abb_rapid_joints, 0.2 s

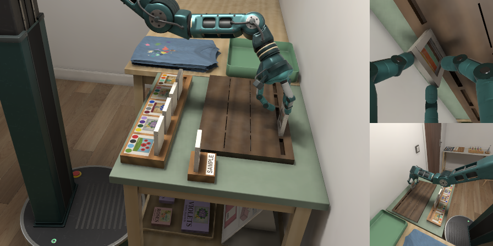R joints 15 47 49 -36 -58 -111, 693 -212 105, 31 -5 -95, -33 93 -16, 46, tips 0 -35 152, 21 12 152, -31 18 152. Torso joints 689. Base. Camera 376 -1119 649, 4 83 -56, 100 -2 3
MoveAbsJ [14.6,47.1,49.2,-36.0,-58.3,-110.9], vmax, fine, tool0;
g_MoveTo 46.2;
Set_thumb [0.0,-34.9,152.4];
Set_index [20.6,11.9,152.2];
Set_middle [-30.8,17.8,151.7];
Set_torso [688.8];
Set_base [0.0,0.0,0.0];

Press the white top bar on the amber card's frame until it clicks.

MoveAbsJ [14.6,48.7,41.2,-38.1,-54.5,-107.4], vmax, fine, tool0;
g_MoveTo 45.6;
Set_thumb [0.0,-35.7,152.8];
Set_index [20.8,12.0,152.0];
Set_middle [-29.8,16.8,152.7];
Set_torso [687.9];
Set_base [-0.1,0.0,0.0];
